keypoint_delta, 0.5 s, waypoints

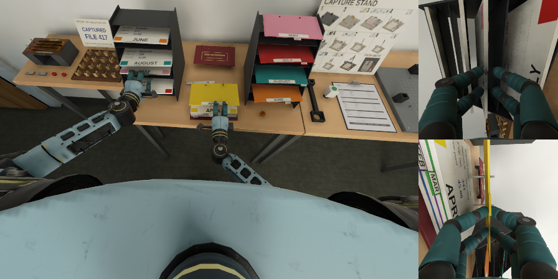R 45 525 384, 3 6 100, 1 -100 6, 0, tips 19 -5 130, 19 7 130, -19 7 130, -19 -5 130. L -280 476 489, 5 23 97, -1 97 -23, 13, tips 18 15 131, 19 -14 131, -19 -14 131, -19 14 131. Base. Head 4 67. Camera 614, 0 92 39, 100 0 0

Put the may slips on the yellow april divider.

R501503504499525494499526498t500512494i500474483m500473483r500520489 L503503526499491504499499501t500500500i500501500m500500500r500500500 B500500500
